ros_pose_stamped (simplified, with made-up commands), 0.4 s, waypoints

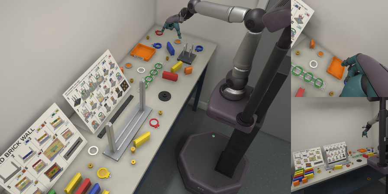R 510 -101 345, 0 0 -100, 100 0 0, 72, tips 15 -12 123, 15 105 124, 6 44 75, -10 40 66, -21 39 60. Base. Camera 1 1083 1258, 32 -56 -76, -86 -50 0
pose: {position: {x: 0.5100, y: -0.1007, z: 0.3454}, orientation: {x: -0.707, y: -0.707, z: 0.001, w: 0.000}}
gripper: {position: 0.0719}
thumb: {thumb_x: 0.0151, thumb_y: -0.0122, thumb_z: 0.1230}
index: {index_x: 0.0154, index_y: 0.1055, index_z: 0.1238}
middle: {middle_x: 0.0060, middle_y: 0.0439, middle_z: 0.0746}
ring: {ring_x: -0.0097, ring_y: 0.0398, ring_z: 0.0662}
little: {little_x: -0.0215, little_y: 0.0389, little_z: 0.0599}
base: {forward: 0.0000, left: 0.0000, turn_left: 0.000}

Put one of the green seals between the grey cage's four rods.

pose: {position: {x: 0.5242, y: -0.1075, z: 0.3017}, orientation: {x: -0.794, y: -0.605, z: -0.045, w: 0.034}}
gripper: {position: 0.0480}
thumb: {thumb_x: 0.0151, thumb_y: 0.0049, thumb_z: 0.1242}
index: {index_x: 0.0154, index_y: 0.0879, index_z: 0.1252}
middle: {middle_x: 0.0060, middle_y: 0.0440, middle_z: 0.0747}
ring: {ring_x: -0.0098, ring_y: 0.0398, ring_z: 0.0660}
little: {little_x: -0.0213, little_y: 0.0389, little_z: 0.0598}
base: {forward: -0.0001, left: 0.0001, turn_left: 0.000}
